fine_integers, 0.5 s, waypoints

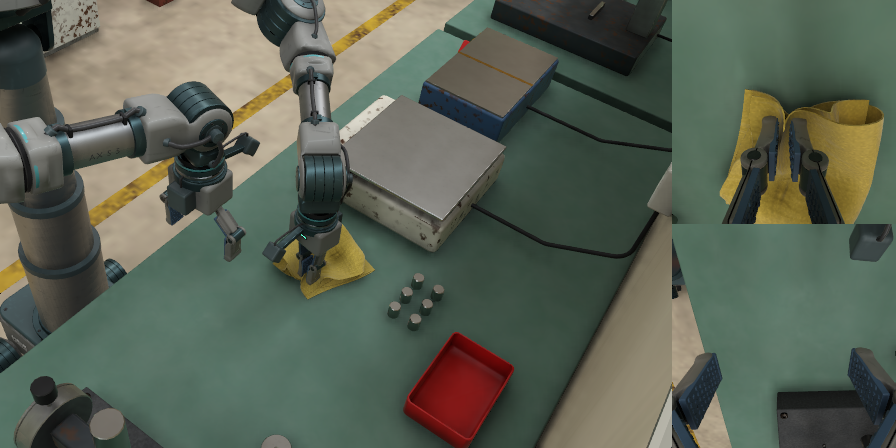R 466 -43 190, 0 0 -100, 100 2 0, 96. L 546 127 21, 1 0 -100, -99 17 -1, 8. Base. Camera 946 -525 941, -34 61 -72, 81 58 11
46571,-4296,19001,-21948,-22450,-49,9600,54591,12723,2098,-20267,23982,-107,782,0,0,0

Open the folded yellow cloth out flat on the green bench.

46621,-4280,18974,-21947,-22451,-44,9600,54581,12773,1962,-20168,24078,-97,3983,-6,-2,0
